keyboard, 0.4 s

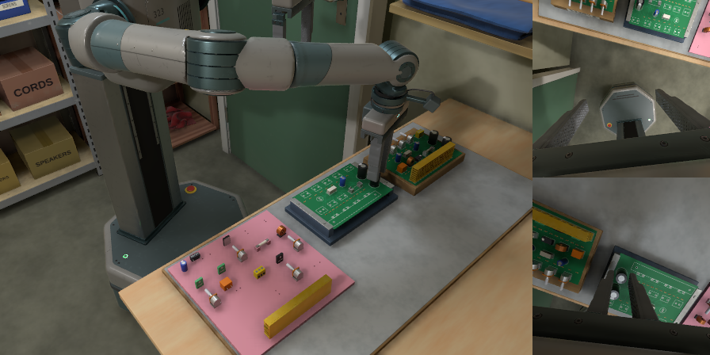R 232 664 823, 0 100 0, -57 0 -82, 28. L 53 488 1034, 0 100 0, -47 0 -88, 128. Base. Camera 753, -2 64 77, 100 2 0

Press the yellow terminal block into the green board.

R> a26 r10 s24 e11
